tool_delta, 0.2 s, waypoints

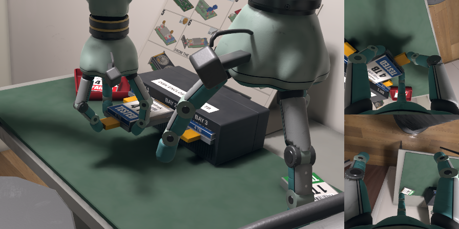R 95 233 398, 0 100 0, -31 0 95, 142, tips 0 -82 147, 71 41 147, -71 41 147. L -72 370 742, 3 100 2, -77 4 -64, 62, tips 0 21 145, 42 -24 146, -42 -24 147. Camera 448, 4 43 90, 100 -9 0

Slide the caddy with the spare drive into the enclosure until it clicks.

R500500500500500500500 L500495513501500500485t500487494i477511495m523511495
